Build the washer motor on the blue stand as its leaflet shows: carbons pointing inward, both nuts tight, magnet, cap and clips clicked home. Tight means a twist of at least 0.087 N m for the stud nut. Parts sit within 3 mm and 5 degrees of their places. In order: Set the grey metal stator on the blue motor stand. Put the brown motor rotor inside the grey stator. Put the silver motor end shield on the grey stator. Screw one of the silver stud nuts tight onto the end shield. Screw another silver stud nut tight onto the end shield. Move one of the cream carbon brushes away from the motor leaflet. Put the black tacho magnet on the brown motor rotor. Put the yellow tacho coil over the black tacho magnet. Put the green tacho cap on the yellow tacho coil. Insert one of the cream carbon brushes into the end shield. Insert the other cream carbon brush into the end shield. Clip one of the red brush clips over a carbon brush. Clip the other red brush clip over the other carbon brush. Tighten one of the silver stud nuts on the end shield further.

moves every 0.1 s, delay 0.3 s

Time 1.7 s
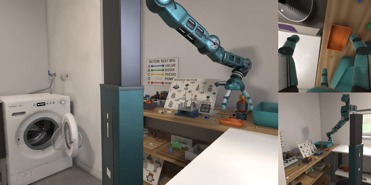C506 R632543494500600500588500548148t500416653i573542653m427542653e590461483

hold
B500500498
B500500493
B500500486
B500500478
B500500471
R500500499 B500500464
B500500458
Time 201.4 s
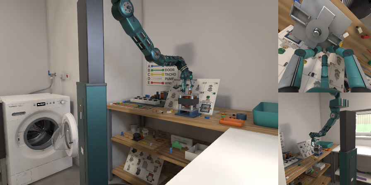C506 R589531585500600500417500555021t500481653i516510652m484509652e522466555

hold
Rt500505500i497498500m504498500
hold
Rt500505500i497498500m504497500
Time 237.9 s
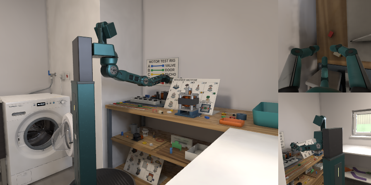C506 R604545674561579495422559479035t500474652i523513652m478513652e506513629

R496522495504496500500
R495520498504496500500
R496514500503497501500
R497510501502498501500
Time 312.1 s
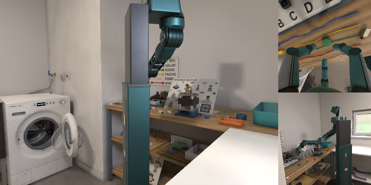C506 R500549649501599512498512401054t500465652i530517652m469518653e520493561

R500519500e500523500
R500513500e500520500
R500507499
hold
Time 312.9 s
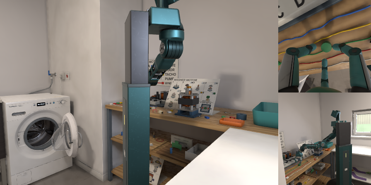C506 R500560649500599512498512401054t500465652i530517652m469518653e520508561

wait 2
R502510500
R503519500
R502521500
R500515500
R500509500
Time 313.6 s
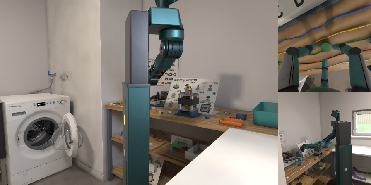C506 R500562649501599512498512401054t500465652i530517652m469518653e520508561

R500505500
R500503500
hold
hold
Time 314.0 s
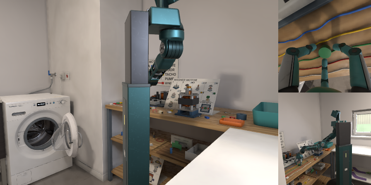C506 R501569648501599512498512401054t500465652i530517652m469518653e520508561

Rt500503500i498499500m503498500
Rt500505500i496498500m505497500
hold
Rt500505500i496498500m505497500
Rt500505500i496498500m505497500
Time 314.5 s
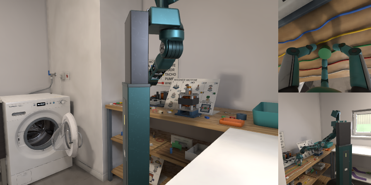C506 R501569649500599512498512401052t500466652i530517652m471517653e520507561

Rt500505500i496498500m505497500
Rt500505500i496498500m505497500
Rt500505500i496498500m505497500
Rt500504498i495497498m506496497
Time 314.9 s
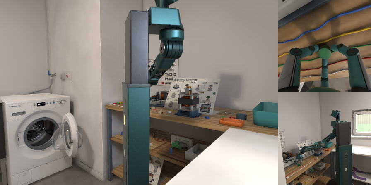C506 R501570649501599512498512401039t500472652i525514652m477514653e520507561

Rt500514494i482490491m518489490
Rt500523488i471483482m529483480
Rt500526486i468482479m532482478
Rt500525487i469482480
Rm530483480
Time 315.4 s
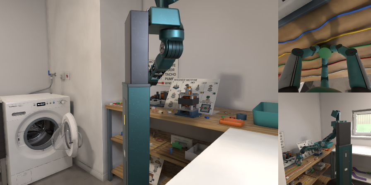C506 R501570649501599512498512401033t500475652i523513652m480512652e520507561

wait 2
R500498500
R500494500e500495500
R500488500e500489500
R500482500e500483500
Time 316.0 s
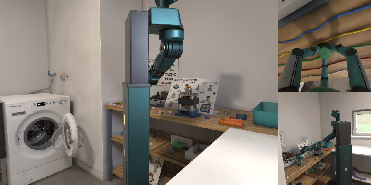C506 R501570649501599512498512401031t500477651i522513652m481511651e520507561

R500477499e501481499
R500474499e501479499
R500474499e501478500
R500476500e500477500
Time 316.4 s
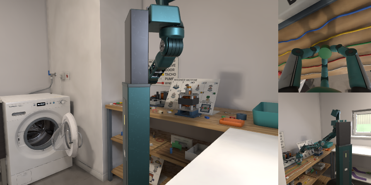C506 R501565649501599512498512401031t500477651i522513651m481511651e520504561

R500477500e500478500
R500479500e500478500
R500479500e501478500
R501478500e501478500
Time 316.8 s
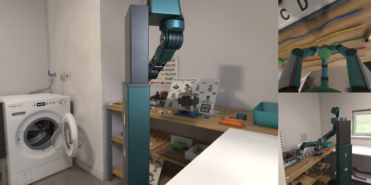C506 R501554648501599512498512401031t500477651i522513651m481511651e520495561

R500477500e501478500
R500478499e500478500
R500479499e500477500
R500477500e500477500
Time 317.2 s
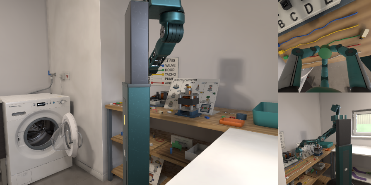C506 R501545649501599512498512401031t500477651i522513652m481511651e520486561

R500478500e500478501
R500478500e500479500
R500479500e500479500
R500480500e500479500
